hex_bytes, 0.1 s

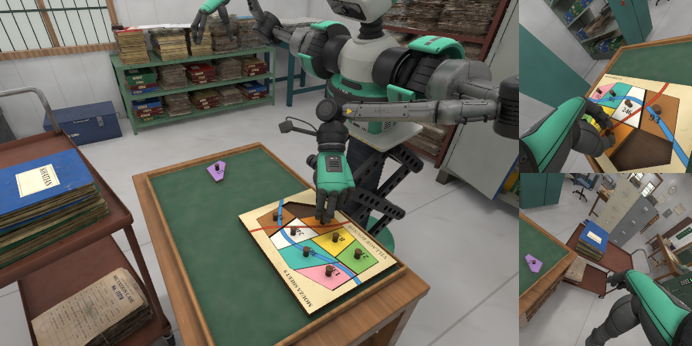R -148 155 1016, 0 100 0, -88 0 -47, 96, tips 15 -12 123, 21 106 124, 4 106 125, -13 107 122, -28 104 102. L 136 435 482, -2 100 -1, 2 1 100, 14, tips 15 -31 125, 23 -58 125, 7 -63 126, -10 -40 62, -22 -40 56. Base. Camera 489, -1 56 83, 100 1 0

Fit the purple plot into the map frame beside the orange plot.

8008008008008008000008008008008008008008008008008008008008008008008D08A27F17F47FE945BFE800800800800800800800800800800800800800800800800800800
